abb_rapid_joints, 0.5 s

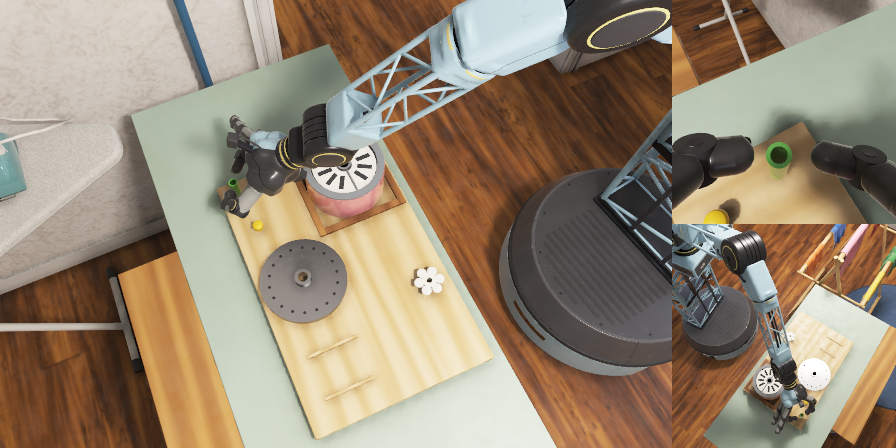R joints 15 63 -17 82 8 -8 105, 902 -460 100, 55 -45 -70, -64 -77 0, 39, tips 0 -33 158, 30 123 158, 0 29 160, -30 124 157. Torso joints 560. Camera 990 136 1076, -20 -38 -90, -85 52 -3
MoveAbsJ [15.1,62.9,-16.7,82.4,7.5,-7.8,104.7], vmax, fine, tool0;
g_MoveTo 38.5;
Set_thumb [0.0,-32.7,157.6];
Set_index [30.3,123.2,158.4];
Set_middle [0.0,29.1,160.1];
Set_ring [-30.3,124.3,157.2];
Set_torso [559.7];

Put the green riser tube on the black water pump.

MoveAbsJ [15.2,63.8,-16.6,81.9,7.8,-8.4,104.6], vmax, fine, tool0;
g_MoveTo 28.8;
Set_thumb [0.0,-27.5,156.4];
Set_index [30.3,122.6,158.0];
Set_middle [0.0,22.0,157.2];
Set_ring [-30.3,120.6,159.9];
